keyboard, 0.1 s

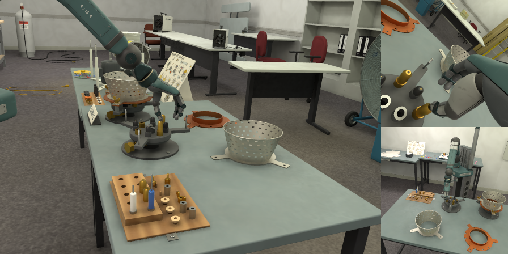R -57 334 1077, 8 100 3, 94 -9 33, 36, tips 14 22 124, 24 72 125, 6 73 126. Base. Camera 459, 2 32 95, 100 -5 0

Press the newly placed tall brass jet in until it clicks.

-
